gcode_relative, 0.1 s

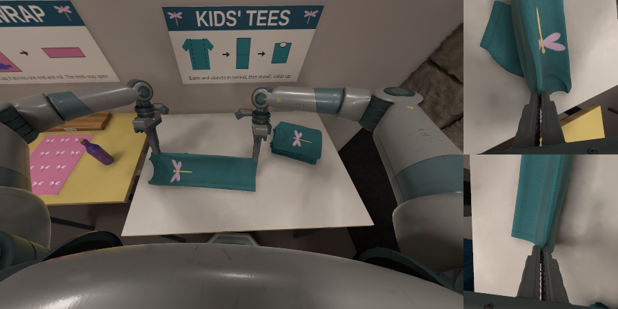R 494 -79 96, -41 1 -91, 91 -1 -41, 3. L 507 364 97, -41 0 -91, -91 1 41, 4. Base. Head 3 56. Camera 127 5 669, 55 3 -83, 5 -100 0

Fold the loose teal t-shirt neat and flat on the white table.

T1 G91 G1 X8.1 Y0.0 Z-7.0 A0.0 B0.5 C0.0 S0.0
T2 G91 G1 X8.1 Y-0.1 Z-6.8 A0.1 B0.6 C0.0 S5.8
